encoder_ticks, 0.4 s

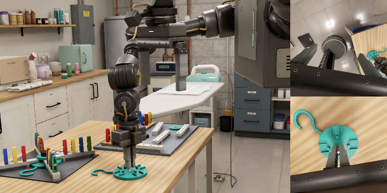R joints 82 7 -116 87 -63 -7 36, 486 -77 34, 0 0 -100, -71 -71 0, 7. L joints 137 48 -120 136 -73 25 -150, 384 312 355, 0 0 -100, 60 -80 0, 110. Torso joints 838. Base. Camera 400 1124 469, 2 -98 -17, -100 -2 -3
2981,2128,733,3043,1328,1970,2454,7,3604,2592,678,3594,1222,2336,347,110,838,0,0,2048

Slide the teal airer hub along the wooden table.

2990,2135,739,3060,1319,1971,2465,0,3604,2592,679,3595,1222,2336,348,110,838,0,0,2048
